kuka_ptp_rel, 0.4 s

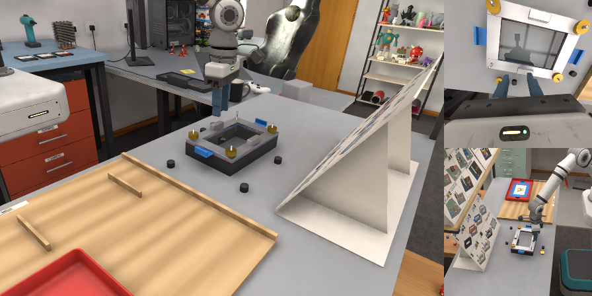R joints -41 44 90 -1 46 33, 511 391 91, 0 -1 -100, 14 -99 1, 38. Torso joints 569. Base. Camera 881 -238 369, -44 77 -47, 85 52 6

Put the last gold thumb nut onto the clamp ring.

PTP_REL {A1 -6.15, A2 1.45, A3 -0.61, A4 0.06, A5 -1.02, A6 -26.23}
